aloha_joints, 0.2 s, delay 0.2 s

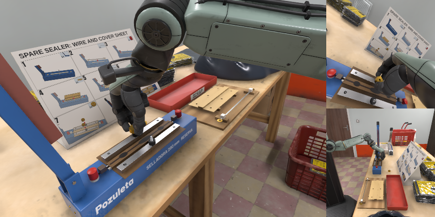R joints -93 16 86 -23 -73 39, 114 601 98, 0 -1 -100, 58 82 -1, 15, tips 20 38 148, 31 72 150, 8 74 150, -13 48 74. Torso joints 758. Base. Camera -239 407 352, 83 28 -48, 27 -96 -9
[-1.616, 0.284, 1.501, -0.400, -1.280, 0.675, 0.13, 0.020, 0.038, 0.148, 0.031, 0.072, 0.150, 0.008, 0.074, 0.150, -0.013, 0.048, 0.074, 0.758, 0.000, 0.000, 0.000]

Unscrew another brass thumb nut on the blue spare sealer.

[-1.491, 0.253, 1.545, -0.033, -1.152, 0.058, 0.00, 0.021, 0.053, 0.144, 0.030, 0.065, 0.147, 0.008, 0.068, 0.147, -0.013, 0.049, 0.070, 0.758, 0.000, 0.000, 0.000]
